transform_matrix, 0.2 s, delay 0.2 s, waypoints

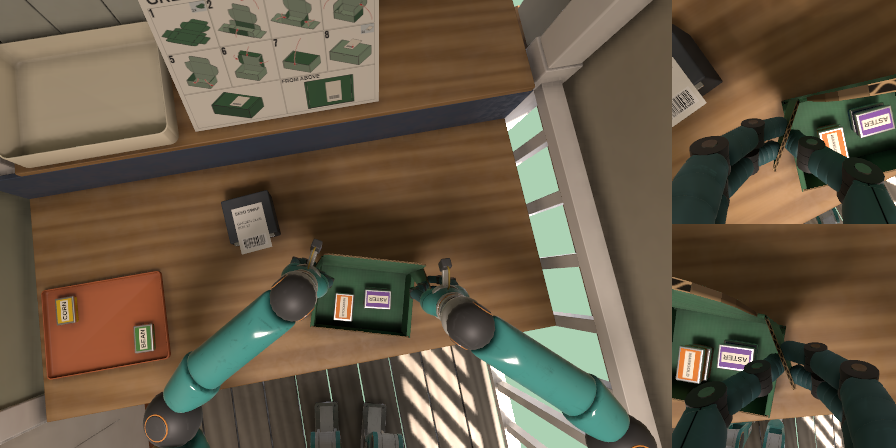R 604 -112 200, 26 5 -96, 15 -99 -1, 0, tips 0 -7 145, 12 5 145, -12 11 147. L 629 135 199, 21 -8 -97, -35 -94 0, 0, tips 0 7 145, 12 -5 145, -12 -9 147. Base. Camera 601 95 1089, 14 -1 -99, 2 -100 1
right matrix: 0.954 0.146 0.262 0.604 0.138 -0.989 0.051 -0.112 0.266 -0.013 -0.964 0.200; gripper: 0.000; thumb: 0.000 -0.007 0.145; index: 0.012 0.005 0.145; middle: -0.012 0.011 0.147
left matrix: 0.911 -0.353 0.213 0.629 -0.344 -0.935 -0.080 0.135 0.227 0.000 -0.974 0.199; gripper: 0.000; thumb: 0.000 0.007 0.145; index: 0.012 -0.005 0.145; middle: -0.012 -0.009 0.147
base: 0.000 0.000 0.000

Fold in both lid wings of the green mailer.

right matrix: 0.890 -0.308 0.337 0.590 -0.296 -0.951 -0.087 -0.094 0.348 -0.022 -0.937 0.197; thumb: 0.000 0.014 0.133; index: 0.012 -0.008 0.138; middle: -0.012 -0.009 0.137
left matrix: 0.942 0.101 0.319 0.613 0.098 -0.995 0.025 0.121 0.320 0.008 -0.947 0.197; thumb: 0.000 -0.013 0.133; index: 0.012 0.009 0.138; middle: -0.012 0.009 0.138
